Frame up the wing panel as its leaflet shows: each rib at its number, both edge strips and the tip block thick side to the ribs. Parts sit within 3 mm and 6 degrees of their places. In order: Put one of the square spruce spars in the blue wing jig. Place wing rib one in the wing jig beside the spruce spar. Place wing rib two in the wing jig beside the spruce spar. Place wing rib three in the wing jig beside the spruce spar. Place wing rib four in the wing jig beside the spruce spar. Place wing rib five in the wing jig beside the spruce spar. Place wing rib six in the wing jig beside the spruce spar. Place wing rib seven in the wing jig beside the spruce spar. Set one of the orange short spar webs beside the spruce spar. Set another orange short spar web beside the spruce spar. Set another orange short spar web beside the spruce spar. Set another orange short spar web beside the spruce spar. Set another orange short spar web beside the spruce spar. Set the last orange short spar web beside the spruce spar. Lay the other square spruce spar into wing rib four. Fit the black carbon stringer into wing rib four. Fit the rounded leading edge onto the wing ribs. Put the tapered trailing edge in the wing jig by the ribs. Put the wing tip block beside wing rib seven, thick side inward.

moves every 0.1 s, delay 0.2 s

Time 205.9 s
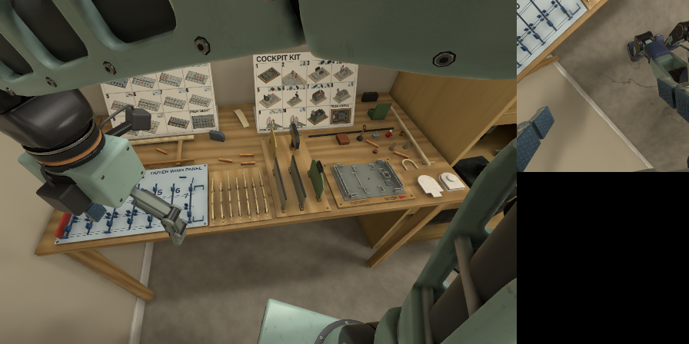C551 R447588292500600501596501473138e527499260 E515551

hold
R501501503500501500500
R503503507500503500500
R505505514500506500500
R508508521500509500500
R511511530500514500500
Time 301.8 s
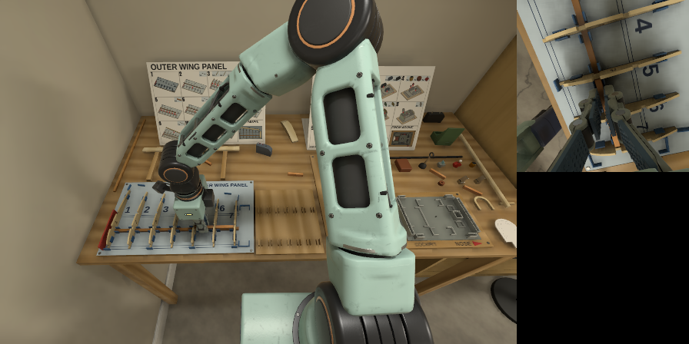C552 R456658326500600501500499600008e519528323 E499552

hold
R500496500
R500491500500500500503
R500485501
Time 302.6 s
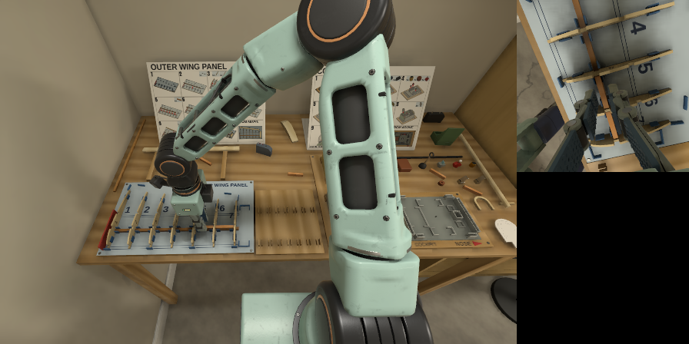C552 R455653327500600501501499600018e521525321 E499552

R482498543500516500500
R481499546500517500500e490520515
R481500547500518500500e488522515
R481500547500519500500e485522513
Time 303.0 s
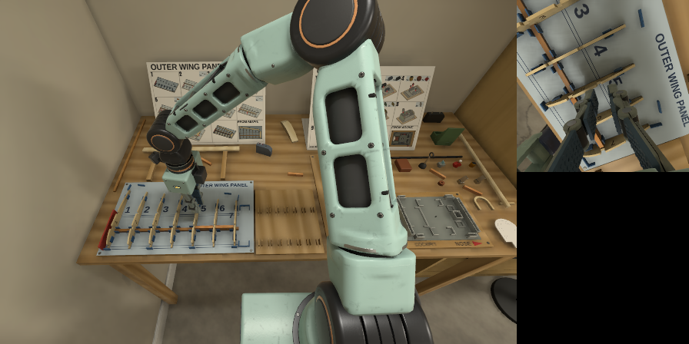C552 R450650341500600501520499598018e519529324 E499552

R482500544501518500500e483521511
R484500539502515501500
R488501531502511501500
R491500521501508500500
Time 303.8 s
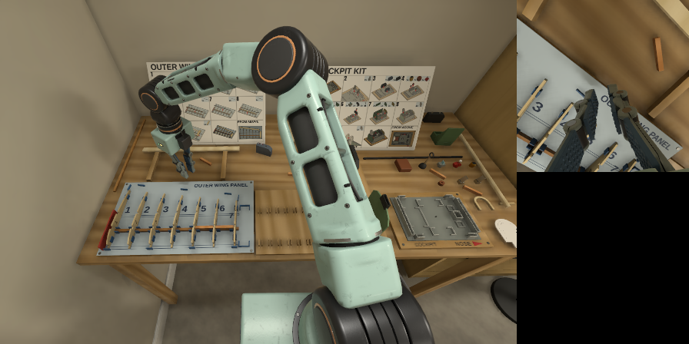C552 R438650372500600500558500582018e508545332 E499552

R500500500500500500500
hold
B501499500
B510496500
B525490500
B538485500
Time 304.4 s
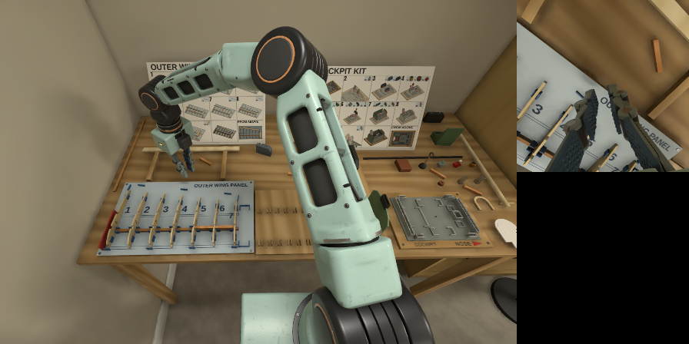C552 R438650372500600501558500582018e508545332 E499552

B544483500
B542483501
B533486501
B518493500
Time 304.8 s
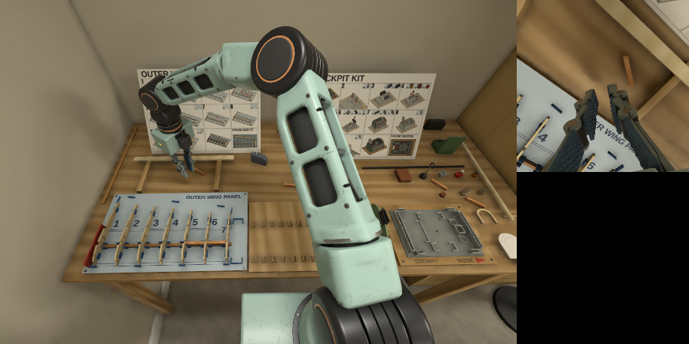C552 R438650372500600501558499582018e508545332 E499552

hold
hold
hold
hold
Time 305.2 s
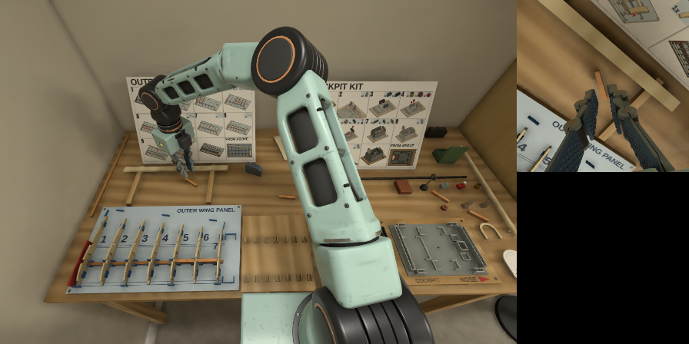C552 R438650372500600500558500582018e508545332 E499552

hold
hold
R500505500
R501511500
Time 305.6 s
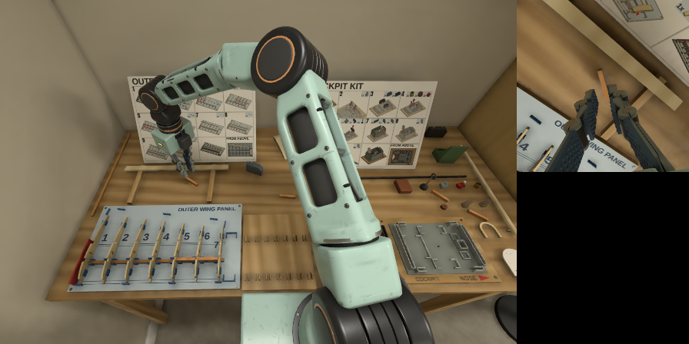C552 R438650372500600501558500582018e508545332 E499552

R501519500
R501523500
R501522500
R500517500
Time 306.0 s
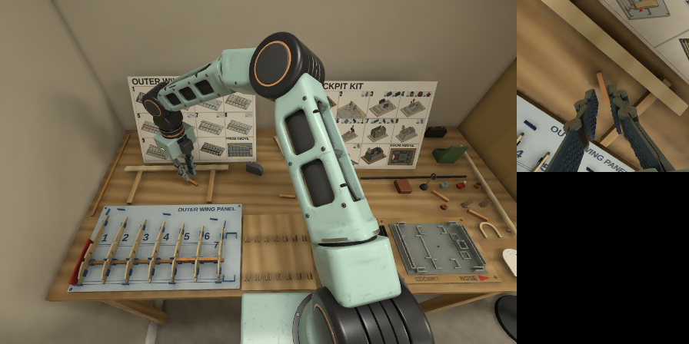C552 R438656372500600500558500582018e507547333 E499552

R500512500
R500508500
R500504500
hold
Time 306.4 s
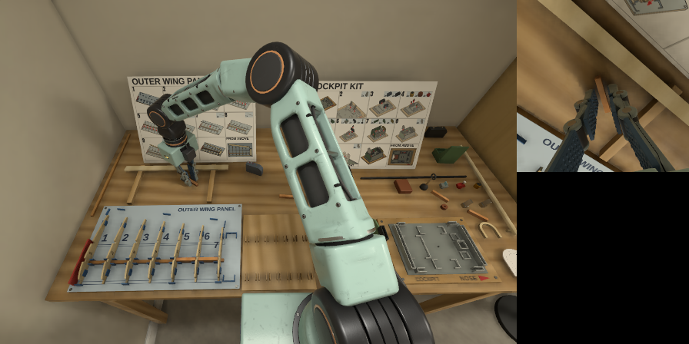C552 R438663372500600501558500582018e506551334 E499552

R500500500
R500500500500500500482
hold
hold
hold
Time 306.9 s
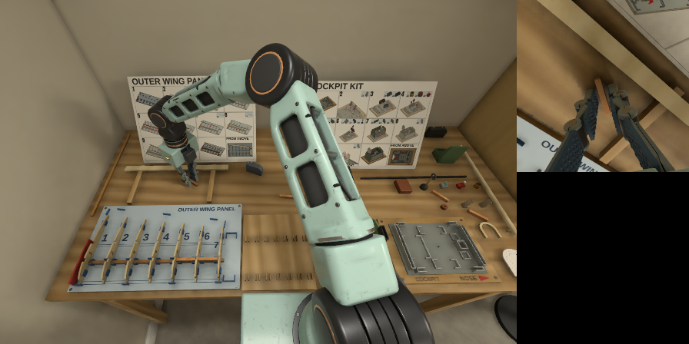C552 R438663372500600501558500582015e506551335 E499552

hold
hold
hold
hold
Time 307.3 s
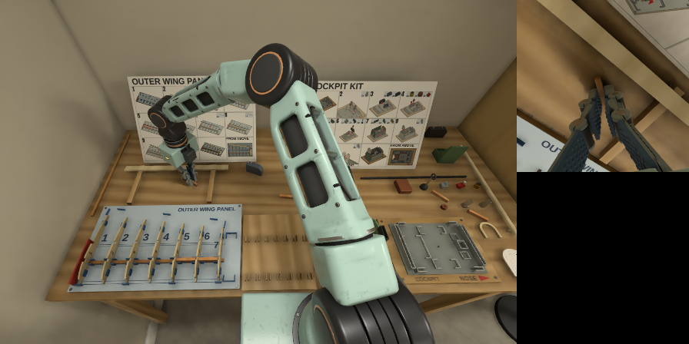C552 R438663372500600501558500582007e506551335 E499552

R500494500
R500488500
R500481500
R500477498500499500500
R500477489500497500500e507485494
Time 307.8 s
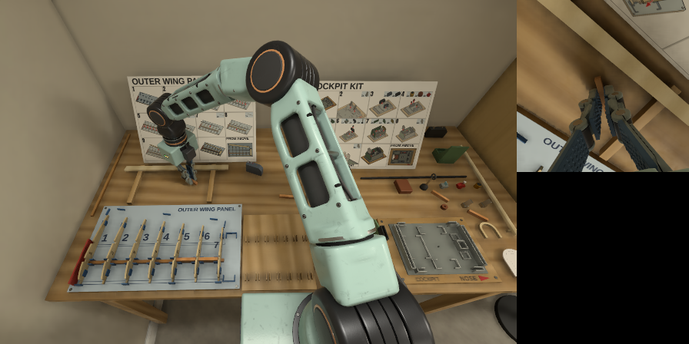C552 R438661372500600501558500582007e506550334 E499552

R499481476500494500500e507483493
R497488463500491500500
R496493453499488499500
R495498447499486499500
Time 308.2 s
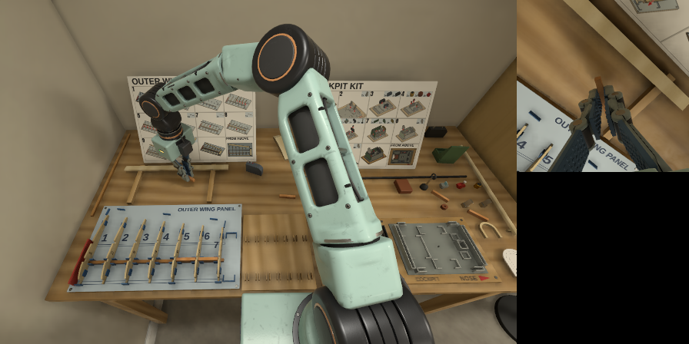C552 R438651367499600501554499584007e509543331 E499552

R495499445499486500500e498485488
R496500446499487500500e497487489
R496500447499487500500e494488489
R495500447499486500500e492489489
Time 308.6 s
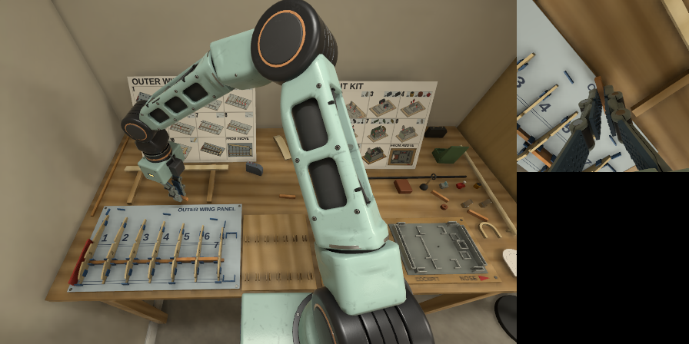C552 R435650345500600501536499593007e508534325 E499552

R495500446500486500500e490490488
R496500449500487500500
R496501451499488499500
R497502462499490500500
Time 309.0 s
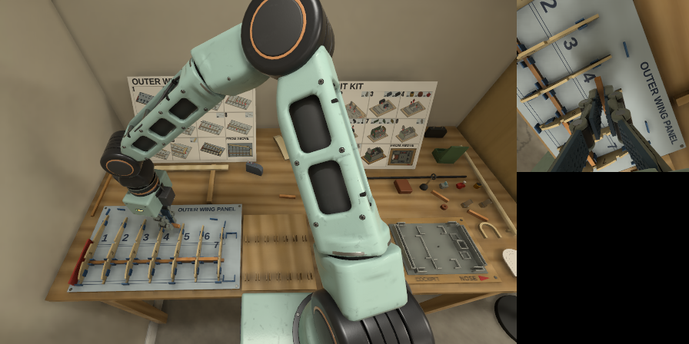C552 R433650321499600502516499599007e505529320 E499552

R498503473499493500500
R499504485499496500500
R499506494
R500505499
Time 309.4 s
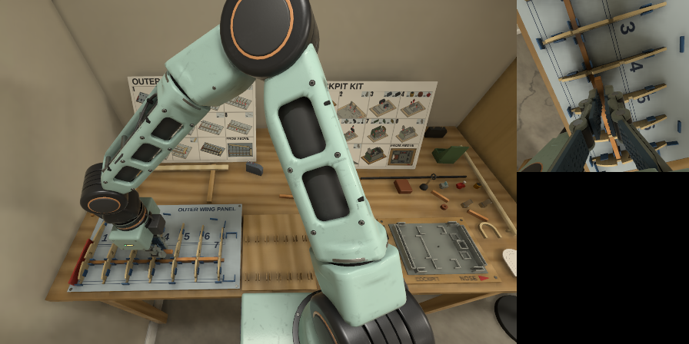C552 R432651304499600501501499600007e500527315 E499552

hold
hold
hold
R500502500
